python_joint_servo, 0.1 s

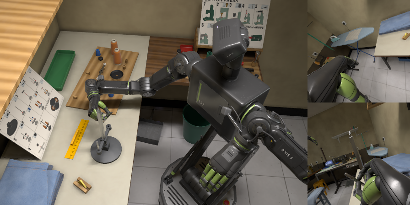R joints 18 32 23 70 109 -102 -24, 424 -328 186, -23 90 -38, 84 38 38, 0, tips 18 36 106, 19 53 108, 6 45 63, -10 43 56, -22 42 51. L joints 124 70 -74 129 98 -100 60, 342 257 447, 0 -1 -100, -100 0 0, 96, tips 15 12 123, 21 -106 124, 4 -106 125, -13 -107 122, -28 -104 102. Torso joints 468. Base. Camera 793 489 1311, -41 -52 -75, -80 60 2
right.servo_j([0.307, 0.560, 0.395, 1.216, 1.896, -1.775, -0.413])
right.gripper.move(0.000)
right.move_thumb(0.018, 0.036, 0.106)
right.move_index(0.019, 0.053, 0.108)
right.move_middle(0.006, 0.045, 0.063)
right.move_ring(-0.010, 0.043, 0.056)
right.move_little(-0.022, 0.042, 0.051)
left.servo_j([2.168, 1.226, -1.300, 2.256, 1.708, -1.752, 1.044])
left.gripper.move(0.096)
left.move_thumb(0.015, 0.012, 0.123)
left.move_index(0.021, -0.106, 0.124)
left.move_middle(0.004, -0.106, 0.125)
left.move_ring(-0.013, -0.107, 0.122)
left.move_little(-0.028, -0.104, 0.102)
torso.move(0.468)
base.move(0.000, 0.000, 0.000)

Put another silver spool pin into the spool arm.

right.servo_j([0.303, 0.553, 0.416, 1.253, 1.878, -1.770, -0.547])
right.move_thumb(0.018, 0.039, 0.104)
right.move_index(0.020, 0.050, 0.106)
right.move_ring(-0.010, 0.043, 0.055)
